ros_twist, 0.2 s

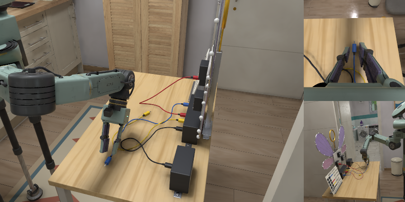R 582 60 49, 10 -58 -81, -99 -17 0, 26. Base. Camera 1003 -451 675, -37 74 -55, 89 45 1

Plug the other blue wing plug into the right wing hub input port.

twist: {linear: {x: 0.007, y: -0.019, z: -0.079}, angular: {x: 0.00, y: 0.01, z: -0.03}}
gripper: {position: 0.026}
cmd_vel: {linear: {x: 0.000, y: 0.000}, angular: {z: 0.00}}
